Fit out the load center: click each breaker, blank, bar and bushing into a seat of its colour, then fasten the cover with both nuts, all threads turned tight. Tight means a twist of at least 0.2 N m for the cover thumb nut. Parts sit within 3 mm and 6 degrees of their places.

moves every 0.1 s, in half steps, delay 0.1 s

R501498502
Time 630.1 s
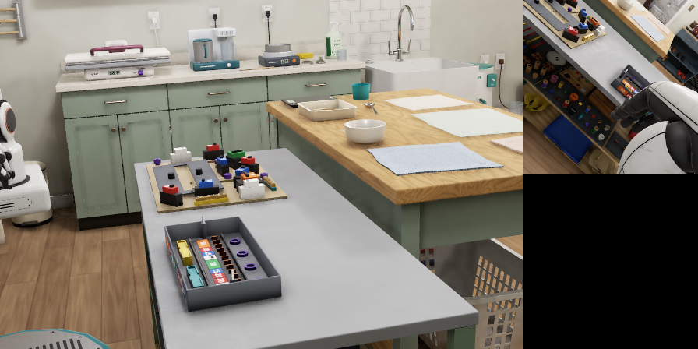C515 R335590595500600501593500538136t521485675i530648677m506649678r482650673l460647646e305494675

Ri499500500m500498500
Ri497500500m500473498r500485502l500497502
Ri494500500m501437479r501441491l502469509
Ri493500499m502424446r502417458l509424494
Rm503448440r503433425l510415454
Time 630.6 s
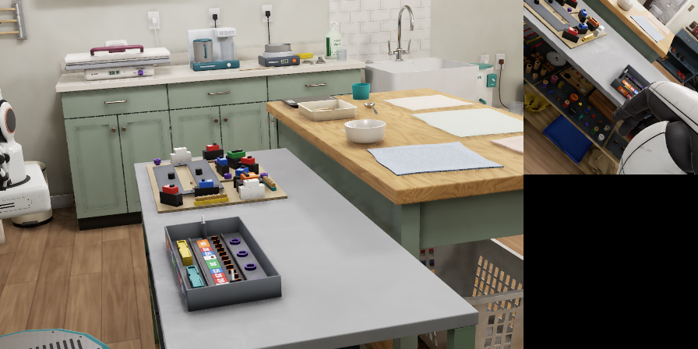C515 R335590595500600501593500538125t521485675i526648677m506614673r482623674l461636651e305494675

Rm502480459r502471437l506449436
Rm501496485l501488453
Rm500499491r501500493l500502483
Rr501500497l501500495
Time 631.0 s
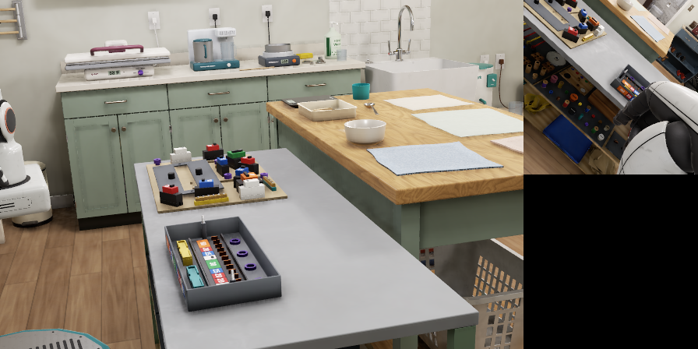C515 R335590595500600501593500538097t521484675i522643678m509562612r485557597l469554593e305494675

R501504502l501500497
R499518502l501500497e500518500
R499536502e500536500
R501548502l500501498e500546500
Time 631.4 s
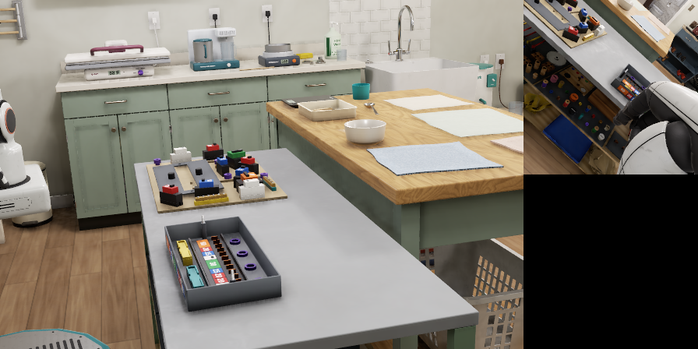C515 R335592595500600501593500538097t521484675i522643678m509562606r486557594l470555587e305495675

R501550502e501544498
R501546502e500542500
R501540502e499542502
R501528502e501540504
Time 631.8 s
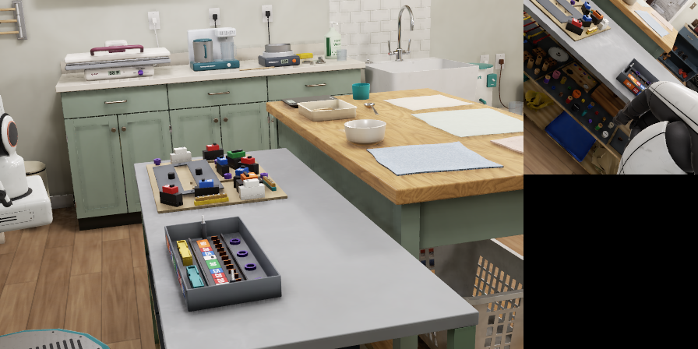C515 R335603595500600501593500538097t521484675i522643678m509562606r486557594l470555585e305505674

R499516502e501528504
R499502502
hold
hold
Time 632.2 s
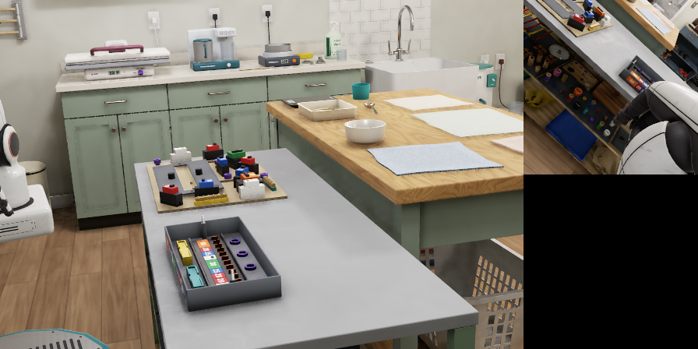C515 R335607595500600501593500538097t521484675i522643678m509562606r486557594l470555585e305511675

hold
hold
B506499491
B517498475
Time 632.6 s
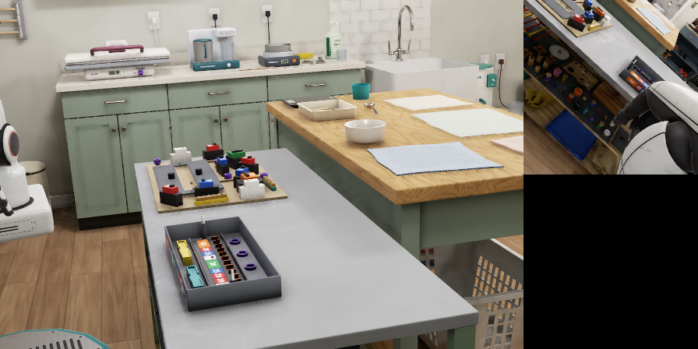C515 R335607595500600501593500538097t521484675i522643678m509562606r486557594l470555585e305511675

B529497459
B534496451
B531496455
B522497467
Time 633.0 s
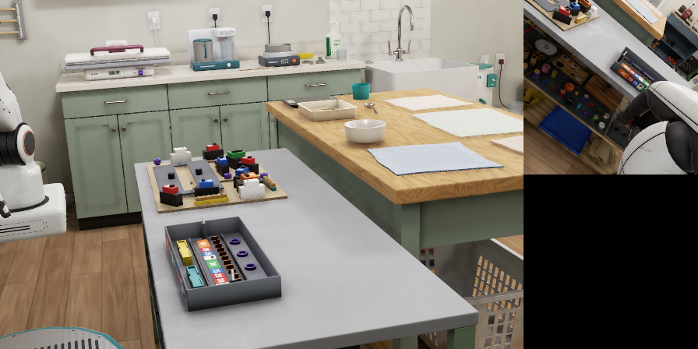C515 R333607594500600501597500526097t521484675i522643678m509562606r486557594l470555585e313511676

hold
hold
hold
hold
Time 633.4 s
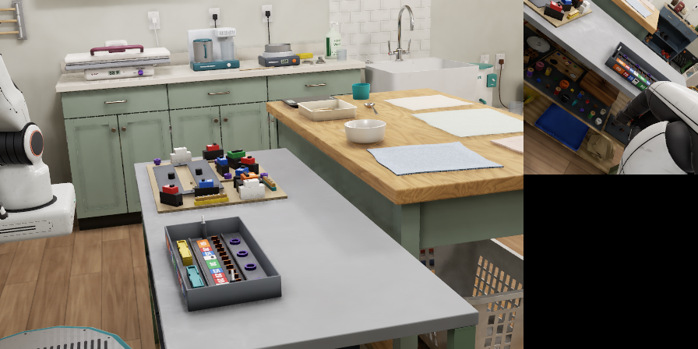C515 R332607593500600501598500522097t521484675i522643678m509562606r486557594l470555585e316511677

hold
R528500512t500503501i500499500
R556502522t500508501i500493500
R585502531t500511501i500492499
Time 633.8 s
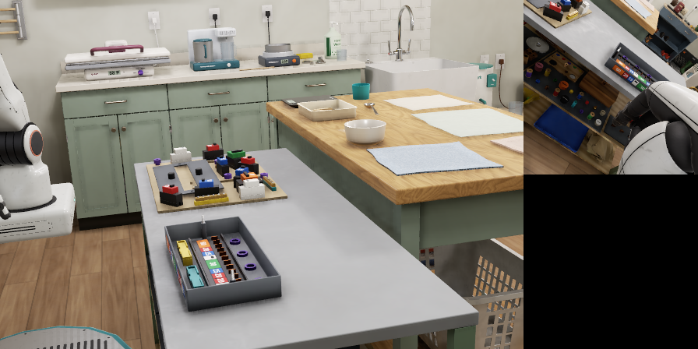C515 R336607595500600501598499522093t522486676i522640679m509562606r486557594l470555585e317511677

R602502538500498500500t500512500i500492499
R616502546t500512500i500491499
R620504553499498498500t500513500i500488500
R616504563t500513500i500487500
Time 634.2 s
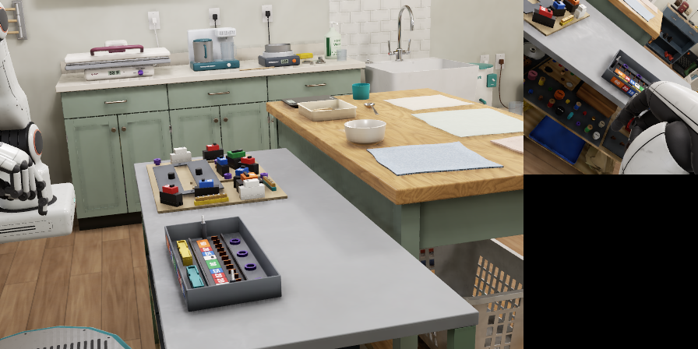C515 R358609603499600501597501523071t522502677i522627678m509562606r486557594l470555585e322508684

R614504570499498498500t500512500i500487500
R611502574t500511500i500488500
R611502580499498496500t500510500i500488500
R603502586499498496500t500510500i500490500
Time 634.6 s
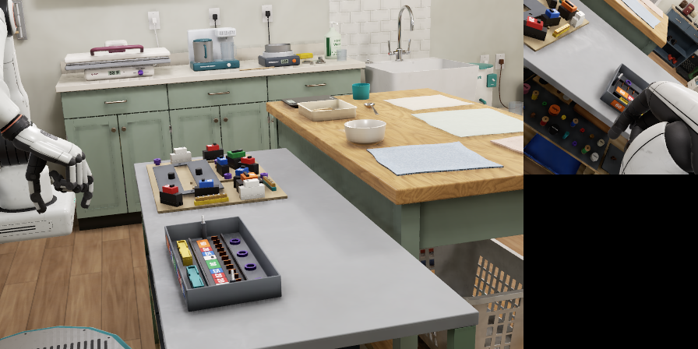C515 R382610618498600501597502524047t522518677i522611678m509562606r486557594l470555585e326506694

R599504593499498496500t500510500i500495500
R596504597499498496500t500502500i500496500m500500499
R592504597499496496500t501516497i502481496m500500497r499501497l501500497
R584502602t499502500i499499500m500501500r499500500l501500500
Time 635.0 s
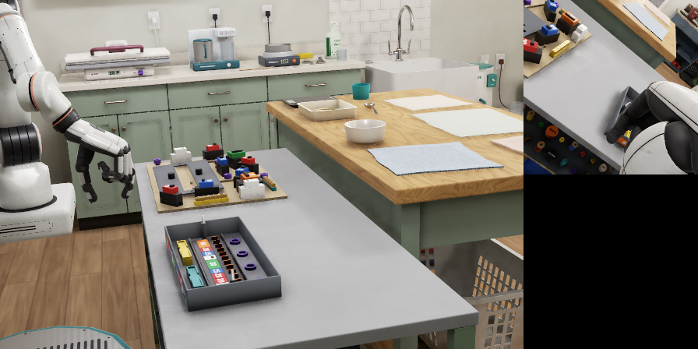C515 R403611638498600500597502526034t522527677i522602678m509562605r486557594l470555585e325505703

R580502609502498494500t500511499i500492499m500500499r500500499l500500499
R574502616502498494500t499495502i498510502m500500502r500500501l500500501
R568504616501498496500t500496501
R564502615501496496500r500500501
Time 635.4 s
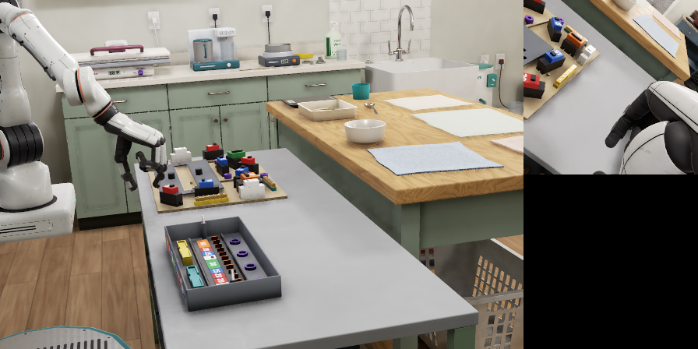C515 R420612661498600500596502528025t521534677i522599678m509562605r486557593l470556584e322505708

R561504618
R555504625
R546504629501498496500
R540502627501496496500
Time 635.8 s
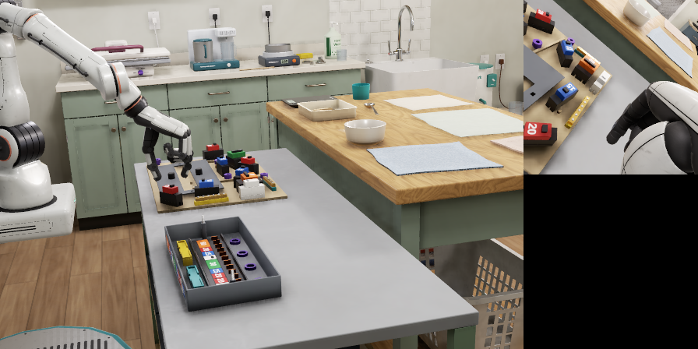C515 R433614687498600500596502530031t521530677i521603678m509562606r486557594l470556584e319505710

R538502626
R533502631504496495500
R525502631
R517504635503498497500
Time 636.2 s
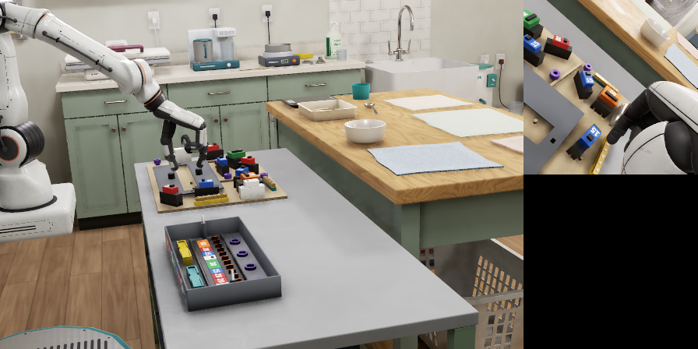C515 R440615714499600499595501532031t521530677i521603678m509562606r486557594l470556584e319505709

R511504636502498499500
R507502633503496497500
R505502634
R496504636
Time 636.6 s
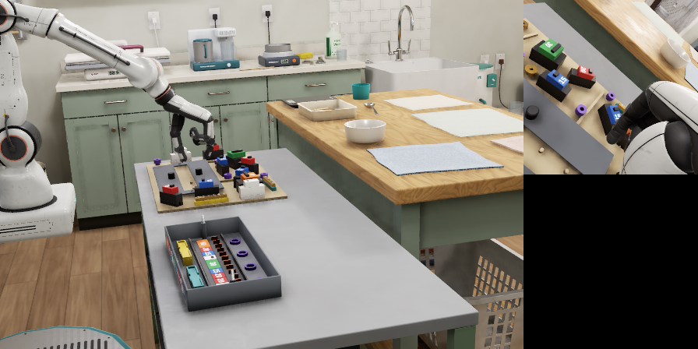C515 R442616743499600499594501534031t521530677i521603678m509562606r486557594l470556584e323505709

R489502634502496499500
R480502634
R478502635
R473504631504498499500
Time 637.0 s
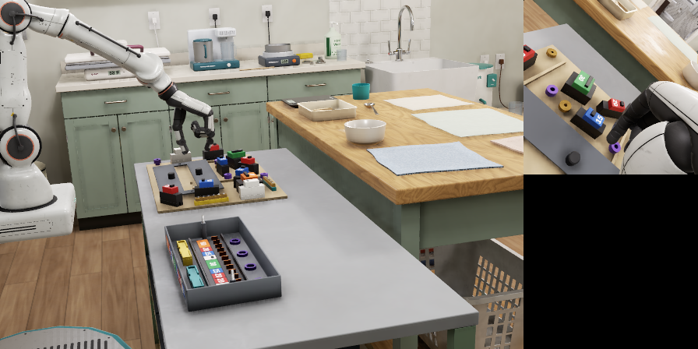C515 R440617771500600498594501535031t521530677i521603678m509562606r486557594l470556584e329505712

R468504632504496499500
R460502624
R452502622
R451500613502498501500
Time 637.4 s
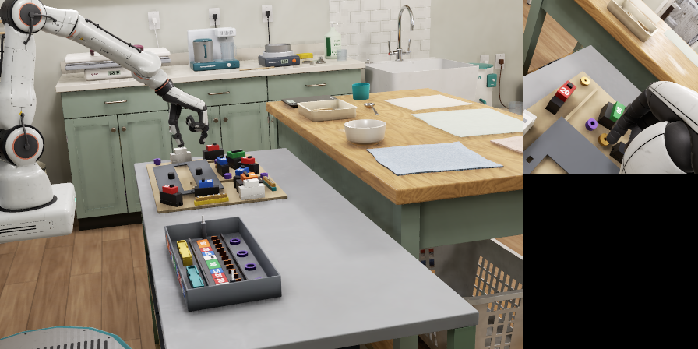C515 R432617799500600499593500537031t521530677i521603678m509562606r486557594l470556584e335506720

R453500603
R461504589
R468508570504498501500
R477516546
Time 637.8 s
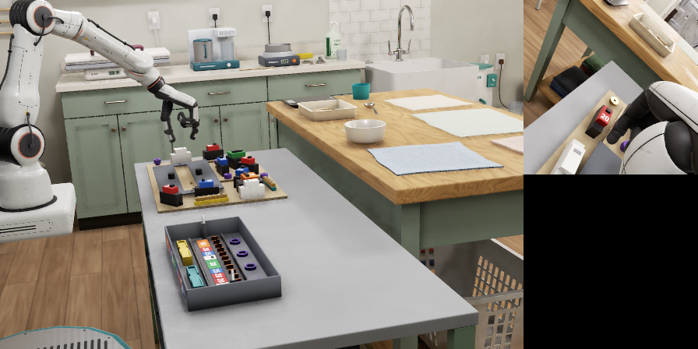C515 R423619821500600499593501537031t521530677i521603678m509562606r486557594l470556584e338509729

R486520527502498501500
R493514511
R498504499
hold
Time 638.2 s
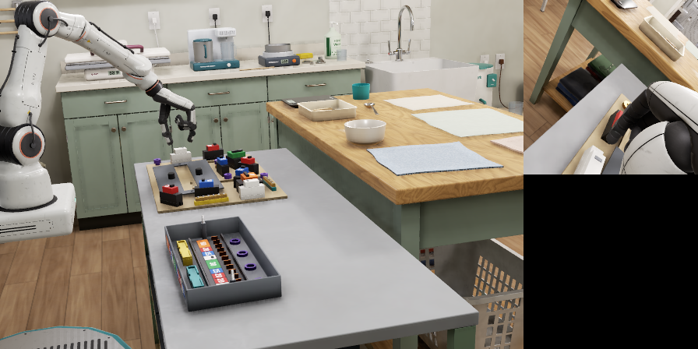C515 R420622826500600499592501538031t521530677i521603678m509562606r486557594l470556584e340510734

hold
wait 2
R499496498
R499496496
hold
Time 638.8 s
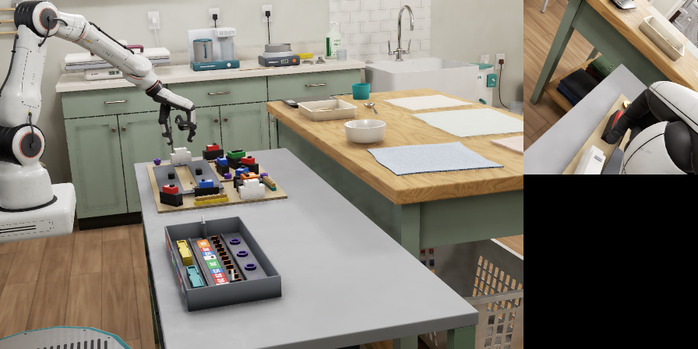C515 R420622826500600500592501538031t521530677i521603678m509562606r486557594l470556584e340510734

hold
hold
R496510499
R494524498t500503500i500497500
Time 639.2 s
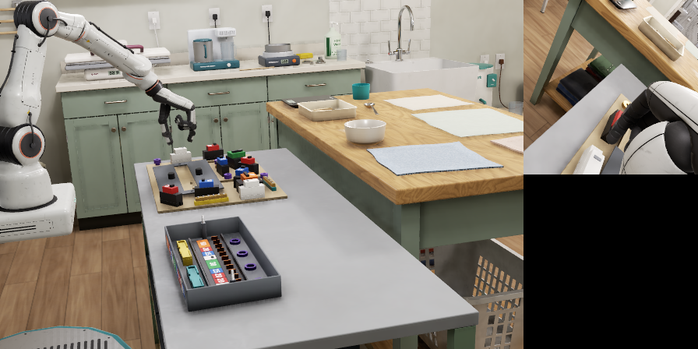C515 R420622826500600500592500538031t521530677i521603678m509562606r486557594l470556584e339510734

R494534498t500507499i500495499m500500499r500500499
R497530497502500499500t500503500i500497500m500501500r500501500
R499524498m500500501
R499516498t500498500m500500501r500500501
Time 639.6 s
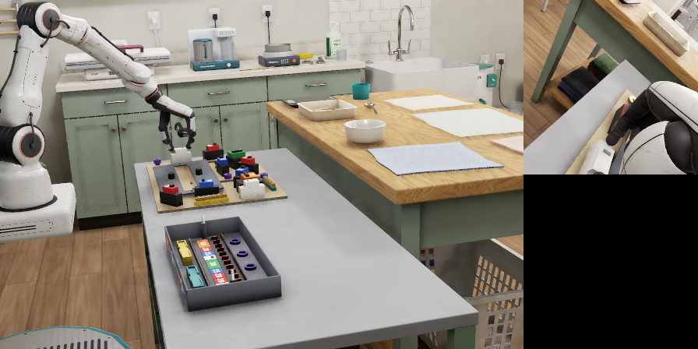C515 R419629826500600500592500538025t521534677i522600678m509562605r486557593l470556584e341511736

R501508498
R499502498
hold
Rt500502500
Rt500504500
hold
Rt500504500
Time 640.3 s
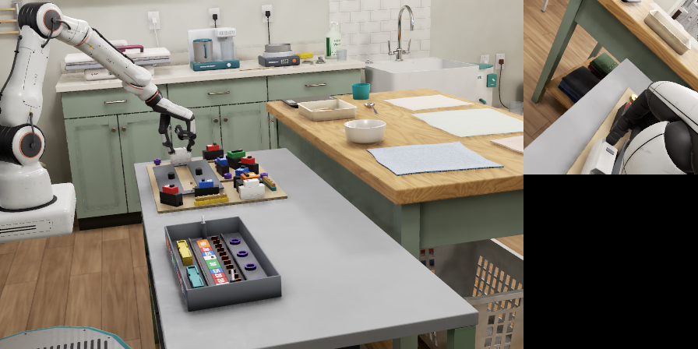C515 R419630826500600500592500538026t521534677i521601678m509562606r486557594l470556584e341511736

Rt500505500
hold
Ri500495499m500500499r500500499
Rt501507498i501490498m500500496r500501496l500500497
Rt501506498i501491498m500499495r500500496l501500496
Ri501493499m500500495r500500496
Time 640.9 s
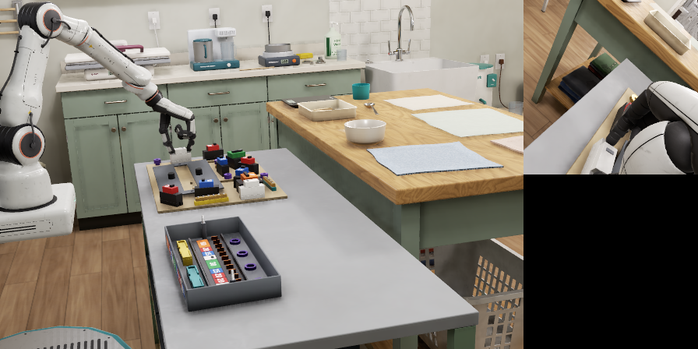C515 R419630826500600500592500538021t521537676i522598678m509562603r486558591l470556583e341511736

Rt500506499i500494499m500500496r500501496l501501497
Ri500493499m500501497
Rt501508499m500501497r499501497l500501497
R499496496t501509498i501491498m500501497r499501497
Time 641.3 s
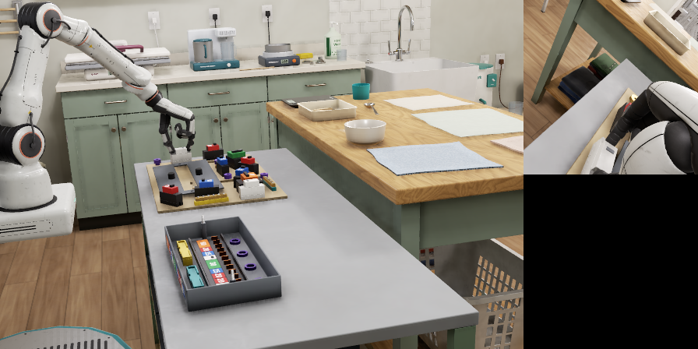C515 R419630826500600500592500538020t521538676i522597678m509562598r486558587l470557579e341511736

R501476490t501510498i501490498m500501496r500501497l500501497
R503452480t501511498i502489498r500501497
R510442449t501512498i502488498m500500497r500501497l500501498
R515452415t501513497i502487497m500500497r499501497l500501498
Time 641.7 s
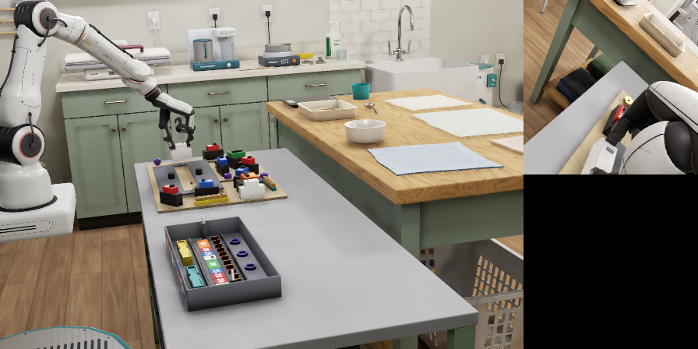C515 R420624823500600501592500538020t521538676i522596678m509563593r486559583l469558576e339510733

R520468387500502500500t501515497i501485497r499501497l500501498
R522478373
R523484371498502501500m500501498r500501498l500500499
R524484372498502501500
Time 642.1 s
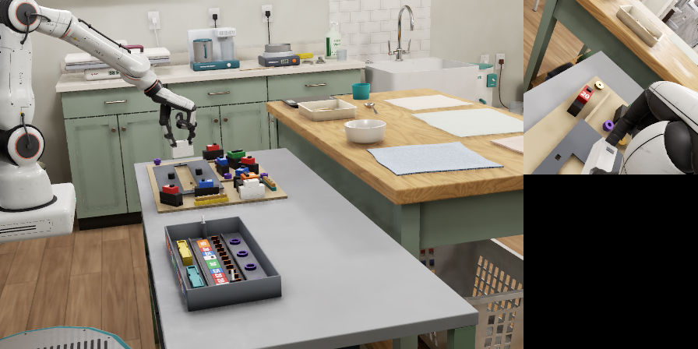C515 R425618799501600501593499537020t521538677i521596678m509563591r485560580l469559573e332506719

R525484368498504499500
R523484371498504499500
R523484369
R525482368498502501500
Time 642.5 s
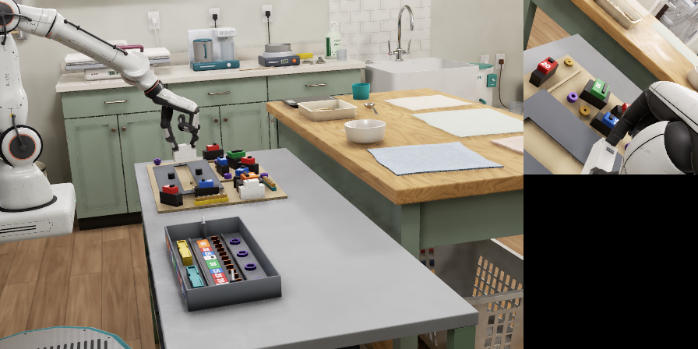C515 R430614771501600501594499535020t521538677i521596678m509564589r486560580l468559573e322505709

R525482370498504501500
R523484369
R524486368496504499500
R525486368
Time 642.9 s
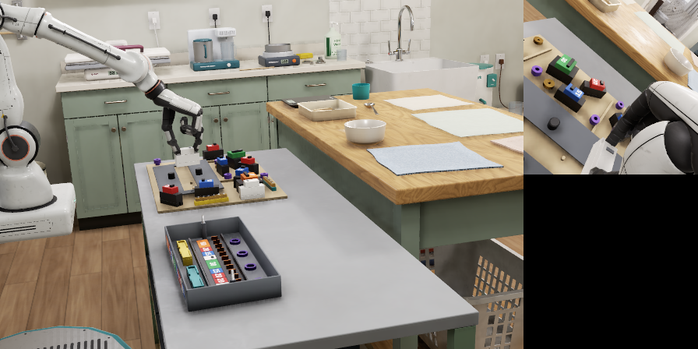C515 R435611743500600502594499534020t521538677i521596678m509564589r486560580l468559573e314505707

R525488370496504501500
R525492370
R524498368
R525500368498504501500
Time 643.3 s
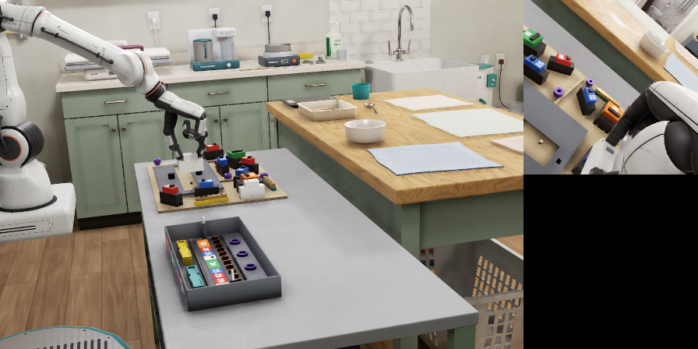C515 R440609719501600501595499532020t521539677i521596678m509564589r486560580l468559573e316505709

R525502370
R524502368496504499500
R524500368496504499500
R523500369
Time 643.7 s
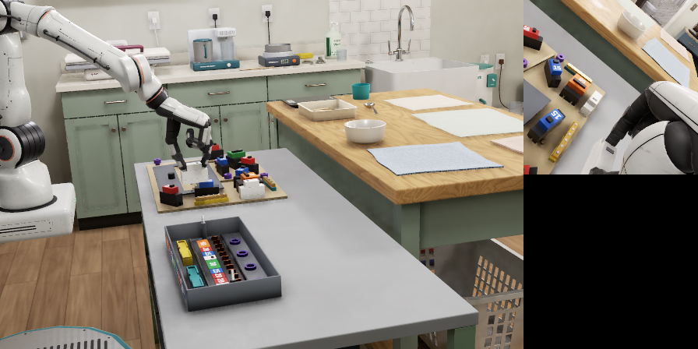C515 R446609687501600501596499529020t521538677i521596678m509564589r486560580l468559573e326505707

R525502370498504501500
R524502372
R523500369
R523500371498504499500
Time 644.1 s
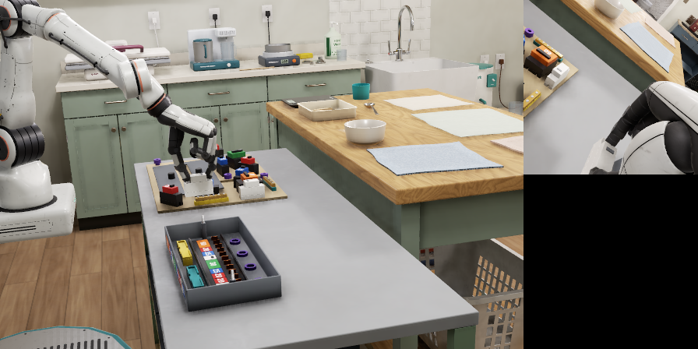C515 R452609659500600501596499528020t521539677i521596678m509564589r486560580l468559573e339507698

R522500373
R522500373496504499500
R524500374
R523502378498502499500t500514496l501501499
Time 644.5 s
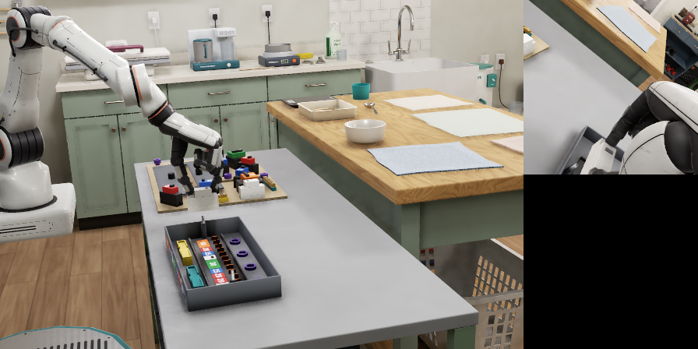C515 R457609631500600500597499525020t521539677i521596678m509564589r486560580l468559573e351513684

R521510385
R518520395
R513540431497504497500
R506556464
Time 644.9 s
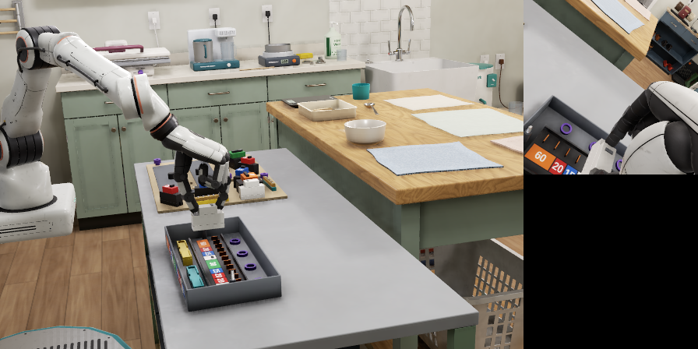C515 R462613607500600501597500525020t520538676i521596678m509564589r486561579l469560572e361525667

R503556488
R501542498
R499520504498500499500
hold
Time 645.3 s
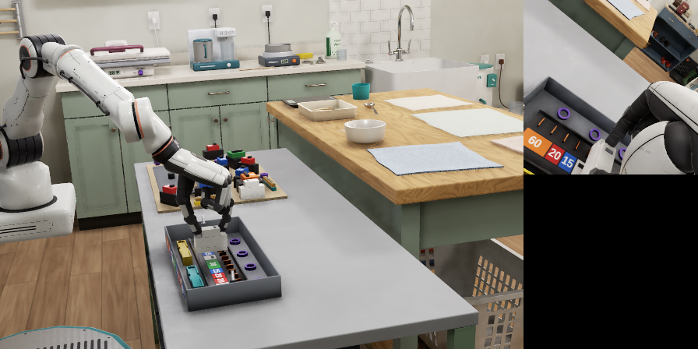C515 R463624604501600500597499524020t520538676i521596678m509564589r486561579l469560572e364530663

hold
hold
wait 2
R496498505
hold
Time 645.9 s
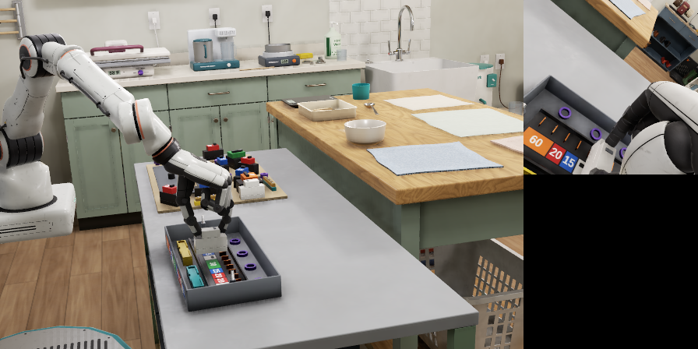C515 R463624604501600499597499524020t520538676i521596678m509564589r486561579l469560572e364530663

hold
hold
R507502506504502499500
R512506509507504498500
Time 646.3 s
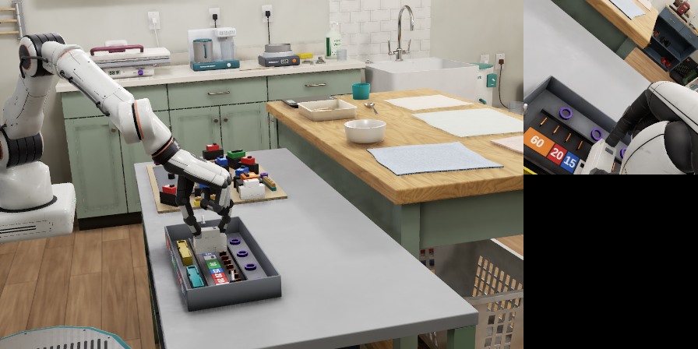C515 R463624604501600500597499524020t520538676i521596678m509564589r486561579l469560572e363529663

R508506508505502497500
R501504504
R498504501
R498504501
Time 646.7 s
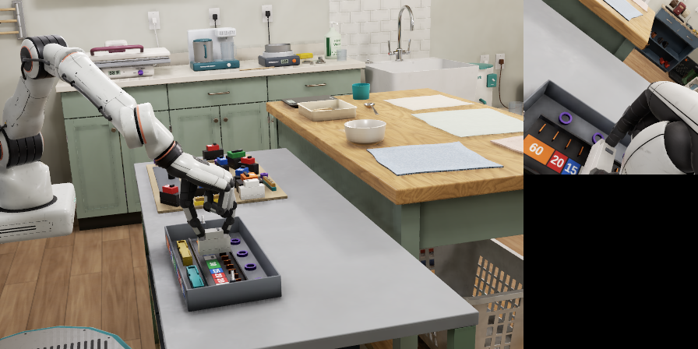C515 R464625606502600503597497522020t520538676i521596678m509564589r486561579l469560572e364531663

R498506501
R499506502
hold
R499500502
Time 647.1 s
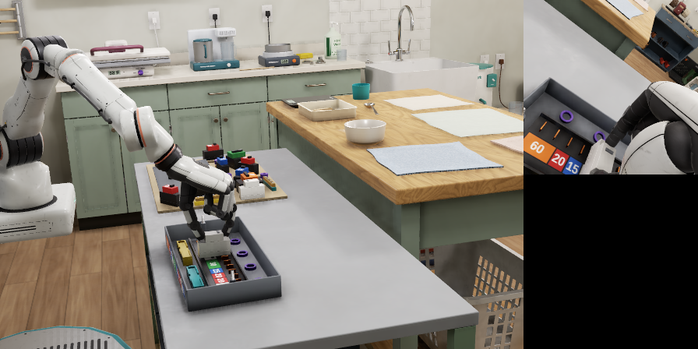C515 R464627606502600503597497522021t520538676i521596678m509564589r486561579l469560572e365531662

Rt502515497i502485496r500501500
hold
R498502501
R498508501
R499514502
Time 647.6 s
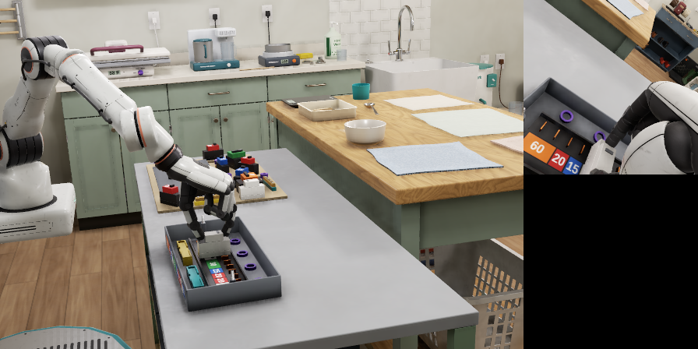C515 R464627606502600503597497522021t520538676i521595678m509564589r486561579l469560572e365531662

R499522502
R499530502
R499532504
R499530502
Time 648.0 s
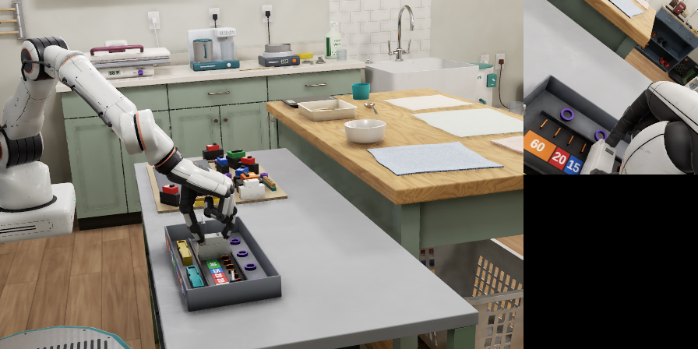C515 R464629606502600503597497522021t521537676i521594677m509564589r486561579l469560572e365532662

hold
hold
R499518502
R499506502
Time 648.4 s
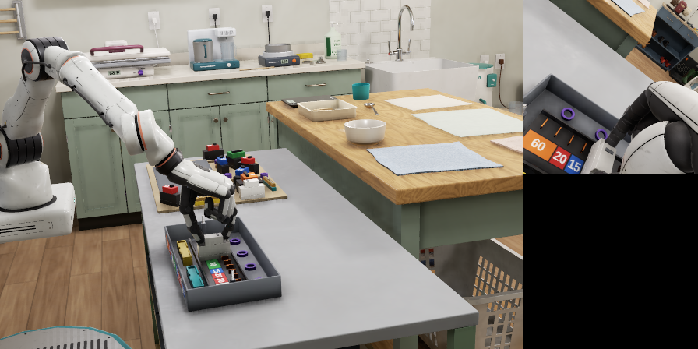C515 R464629606502600502598498522021t521537676i521594677m509564589r486561579l469560572e365532662

R499500502
R499494502
hold
hold
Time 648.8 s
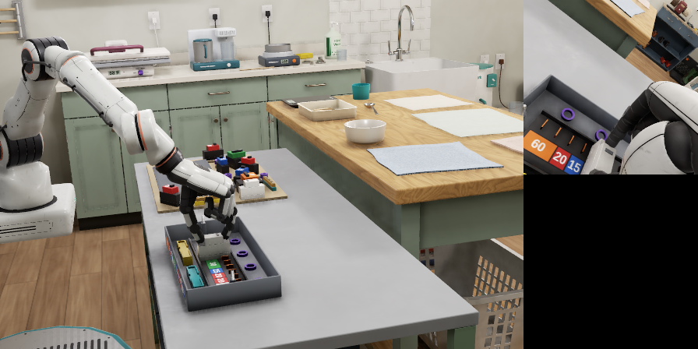C515 R464629606502600503597498522021t520537677i521594677m509564589r486561579l469560572e365532662

R499494502
R499492502
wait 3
R499494502
R499496502t501513498i501490498
Rt500504499i500497499
Rt500499500i500501500
Rt500499500i500501500
R498498501t500499500i500502500
Rt500499500i500503500
Rt500498500i500503500
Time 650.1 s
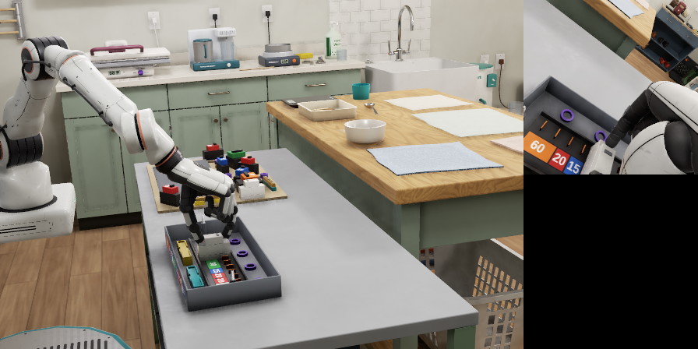C515 R464628606502600503597497522025t520534677i521596678m509564589r486561579l469560572e365531662

Ri500501500
Ri500501500m500499503r500499502l500499502
Rt501500499m500499508r500498506l501498505
Ri500501500m500499508r500495507l502495506
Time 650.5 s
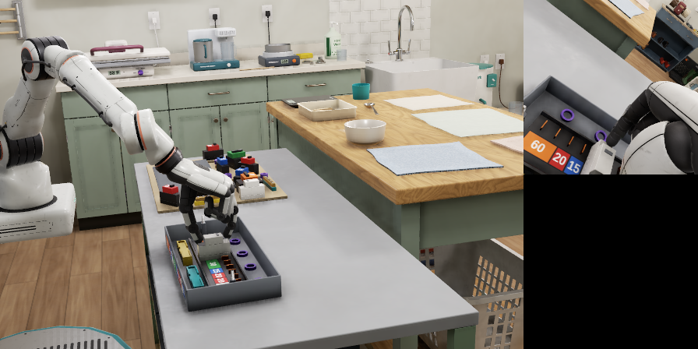C515 R464628606502600503597497522028t520532677i521599678m509563591r486560581l468559573e365531662

Rt501500500m500500509r500498508l501499505
Ri500501500m500502505l500500505
Rm500500503r500501505l500500505
Rm499500503r500500503l501498504
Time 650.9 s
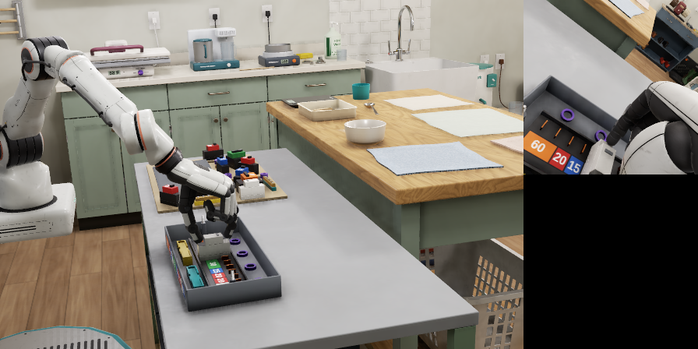C515 R464628606502600503597497522029t521532677i521601678m509564601r486558590l469557581e365531662

R499494502t500498500i500502500r500500503l501500502
R498474508m500500502r500499502l501500502
R499452518500498500500m500499502l500500501
R498448551500492500500
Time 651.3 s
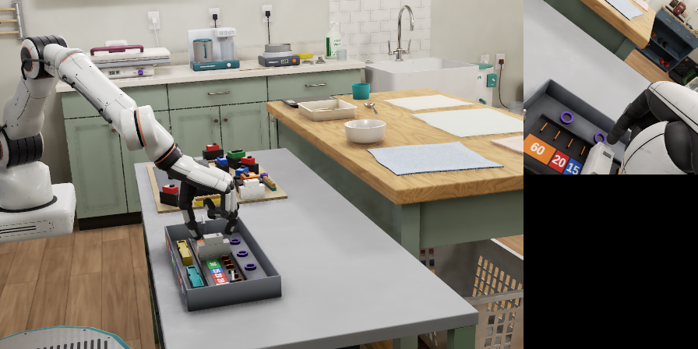C515 R464625607502600503597497522031t521531677i521603678m509563604r486557594l470556584e364531663

R497460586500484500500
R497478611500476500500m500500501
R496490623499472502500
R495498631501468502500
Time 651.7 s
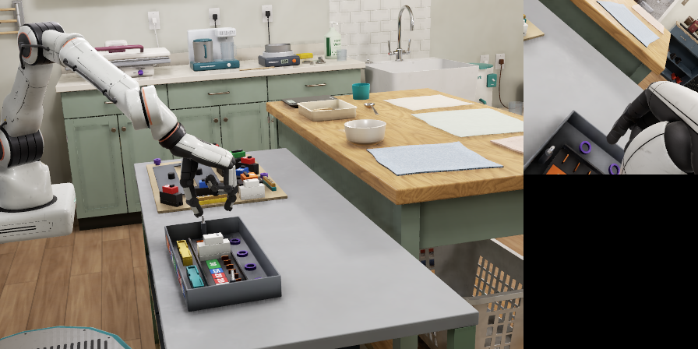C515 R464618626502600502594497535031t521530677i521603678m509562605r486557594l470555585e361523671

R497498634502466501500
R498500630502464501500
R497498632501462502500
R496498629501460502500
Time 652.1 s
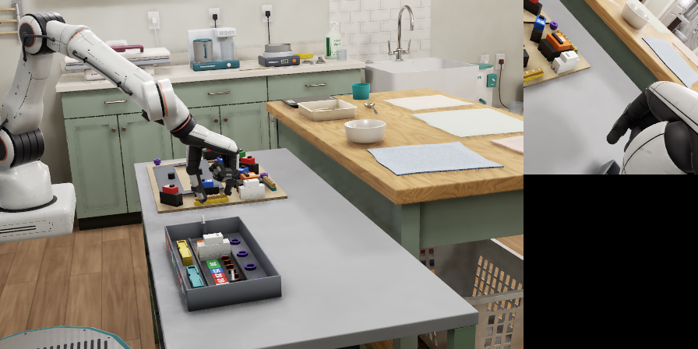C515 R463618651502600502583498555031t521530677i521603678m509562605r486557594l470555585e359517682

R495498631502458501500
R495498631502458501500
R497500632502458501500
R498500630501458502500
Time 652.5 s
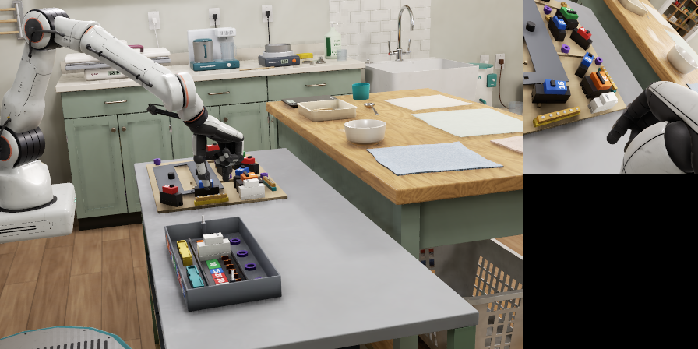C515 R462618682500600501560499580031t521530677i521603678m509562605r486557594l470555585e359515690

R497498634501458502500
R496498629504458501500
R495500633504458501500
R497500632502458501500
